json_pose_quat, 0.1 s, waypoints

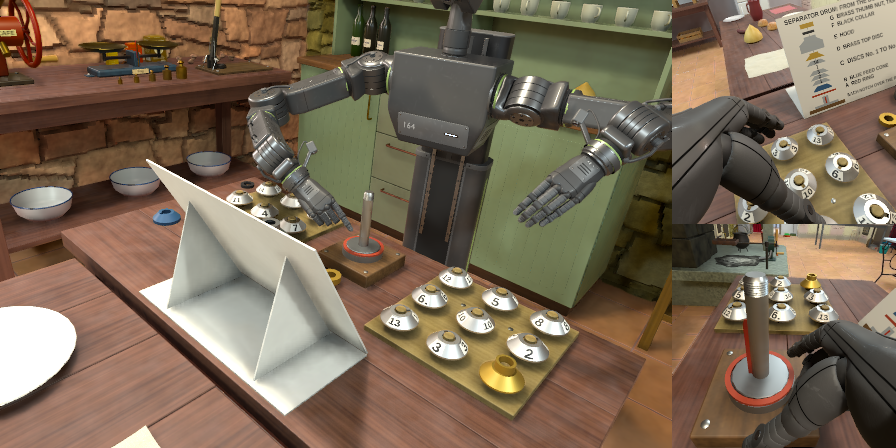R 474 -53 860, -51 34 -79, 50 86 5, 60, tips 13 -10 103, 13 88 104, 6 37 62, -8 33 56, -18 33 50. L 472 331 1012, -9 -49 -87, -98 17 0, 81, tips 13 10 103, 18 -89 104, 3 -90 105, -11 -90 102, -24 -88 86. Base. Camera 1342 441 1346, -78 -45 -45, -53 84 8
{"right": {"position": [0.474, -0.053, 0.860], "rotation": [0.307, -0.240, -0.915, -0.108], "gripper": 0.060, "thumb": [0.013, -0.010, 0.103], "index": [0.013, 0.088, 0.104], "middle": [0.006, 0.037, 0.062], "ring": [-0.008, 0.033, 0.056], "little": [-0.018, 0.033, 0.050]}, "left": {"position": [0.472, 0.331, 1.012], "rotation": [0.199, 0.621, -0.740, 0.166], "gripper": 0.081, "thumb": [0.013, 0.010, 0.103], "index": [0.018, -0.089, 0.104], "middle": [0.003, -0.090, 0.105], "ring": [-0.011, -0.090, 0.102], "little": [-0.024, -0.088, 0.086]}, "base": [0.000, 0.000, 0.000]}

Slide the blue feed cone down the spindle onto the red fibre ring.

{"right": {"position": [0.475, -0.059, 0.860], "rotation": [0.304, -0.272, -0.906, -0.118], "gripper": 0.059, "index": [0.013, 0.086, 0.105], "ring": [-0.008, 0.034, 0.055], "little": [-0.018, 0.033, 0.049]}}
